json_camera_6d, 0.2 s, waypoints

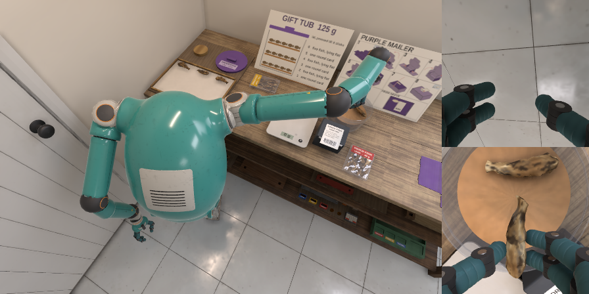R 574 -202 1011, 4 51 86, 33 80 -49, 16, tips 0 -17 145, 12 17 146, -12 16 146. L -418 494 1275, 13 74 66, 64 -57 52, 39, tips 0 29 146, 12 -28 146, -12 -28 146. Base. Camera 1678, -3 -51 -86
{"right": {"position": [0.574, -0.202, 1.011], "rotation": [0.944, -0.300, 0.137, 0.328, 0.805, -0.495], "gripper": 0.016, "thumb": [0.000, -0.017, 0.145], "index": [0.012, 0.017, 0.146], "middle": [-0.012, 0.016, 0.146]}, "left": {"position": [-0.418, 0.494, 1.275], "rotation": [-0.756, -0.356, 0.550, 0.642, -0.567, 0.516], "gripper": 0.039, "thumb": [0.000, 0.029, 0.146], "index": [0.012, -0.028, 0.146], "middle": [-0.012, -0.028, 0.146]}, "base": [0.000, 0.000, 0.000]}

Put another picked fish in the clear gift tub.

{"right": {"position": [0.571, -0.188, 1.032], "rotation": [0.944, -0.300, 0.137, 0.328, 0.805, -0.494], "gripper": 0.001, "thumb": [0.000, -0.009, 0.142], "index": [0.012, 0.012, 0.144], "middle": [-0.012, 0.009, 0.144]}, "left": {"position": [-0.418, 0.494, 1.275], "rotation": [-0.756, -0.356, 0.550, 0.642, -0.567, 0.515], "gripper": 0.040, "thumb": [0.000, 0.028, 0.145], "index": [0.012, -0.028, 0.146], "middle": [-0.012, -0.028, 0.146]}, "base": [0.000, 0.000, 0.000]}
